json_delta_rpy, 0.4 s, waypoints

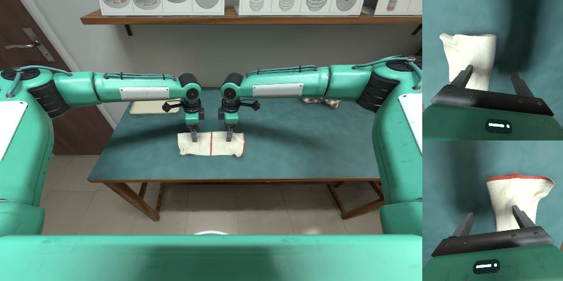R 585 -74 809, 0 0 -100, -100 -2 0, 90. L 583 69 809, 0 -1 -100, 100 3 0, 90. Base. Head 0 50. Camera 132 0 1285, 64 0 -77, 0 -100 0

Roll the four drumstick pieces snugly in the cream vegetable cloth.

{"right": {"position": {"x": 13.8, "y": 0.4, "z": -0.8}, "rotation": {"roll": 0.0, "pitch": -0.3, "yaw": 0.1}}, "left": {"position": {"x": 13.5, "y": -0.1, "z": -2.0}, "rotation": {"roll": 0.0, "pitch": -0.3, "yaw": 0.0}}, "base": {"forward": -0.1, "left": 0.0, "turn_left": 0.0}, "head": {"pan": 0.0, "tilt": -0.1}}
